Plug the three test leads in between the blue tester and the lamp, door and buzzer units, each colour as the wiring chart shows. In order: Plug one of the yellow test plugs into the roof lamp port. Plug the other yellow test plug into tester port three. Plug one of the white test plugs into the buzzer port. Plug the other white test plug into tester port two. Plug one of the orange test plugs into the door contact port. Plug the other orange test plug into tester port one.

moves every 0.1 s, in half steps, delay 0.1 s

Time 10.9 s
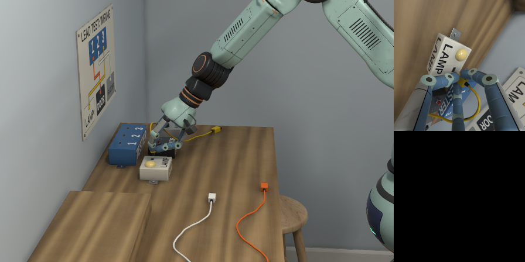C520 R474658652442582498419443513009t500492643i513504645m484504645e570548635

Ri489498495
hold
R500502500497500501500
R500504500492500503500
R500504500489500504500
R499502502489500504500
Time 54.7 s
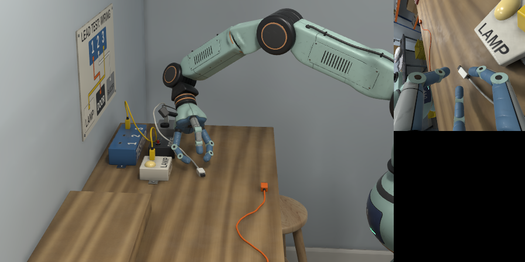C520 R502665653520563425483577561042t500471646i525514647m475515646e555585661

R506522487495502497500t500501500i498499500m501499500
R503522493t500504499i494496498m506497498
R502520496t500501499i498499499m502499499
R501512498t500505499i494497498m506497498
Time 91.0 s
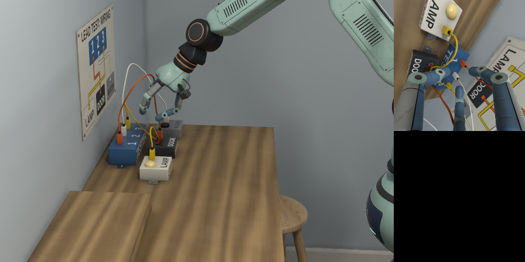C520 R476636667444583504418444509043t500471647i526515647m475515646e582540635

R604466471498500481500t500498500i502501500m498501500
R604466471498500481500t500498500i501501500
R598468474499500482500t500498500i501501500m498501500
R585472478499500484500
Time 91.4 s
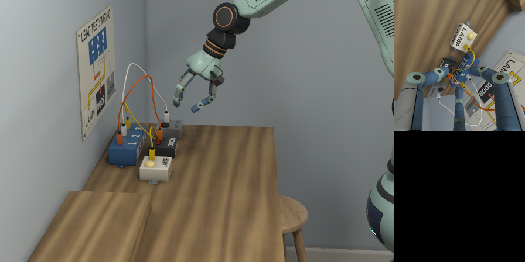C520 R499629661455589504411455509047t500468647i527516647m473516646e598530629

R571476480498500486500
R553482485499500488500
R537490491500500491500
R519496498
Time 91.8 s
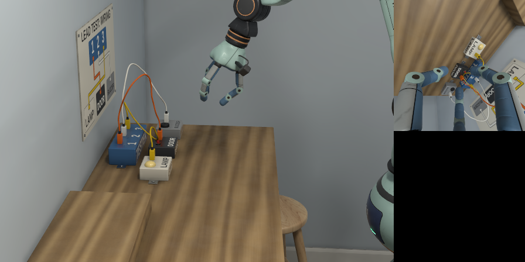C520 R513625657461592503408461510049t500467647i528516647m471516647e606527625

hold
hold
R498500499
hold
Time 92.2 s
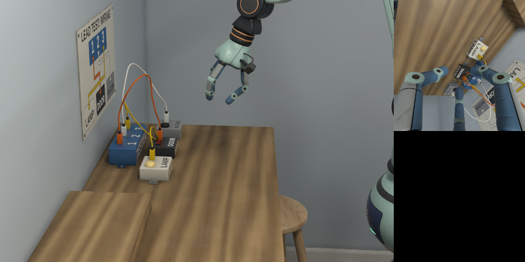C520 R515624657463593503407463510049t500467647i528516647m471516647e608527625

hold
hold
hold
hold
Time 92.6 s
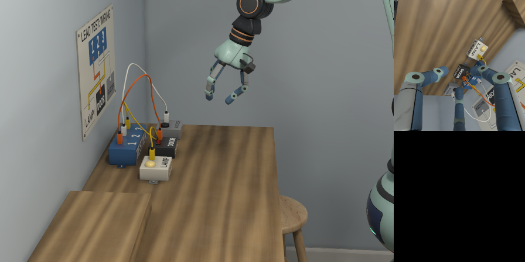C520 R515624657464593503407463510049t500467647i528516647m471516647e608527625

hold
hold
hold
hold
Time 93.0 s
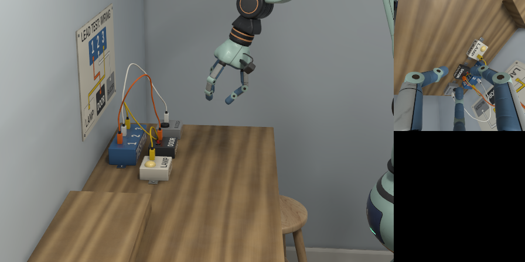C520 R515624657464593503407463510049t500467647i528516647m471516647e608527625

done
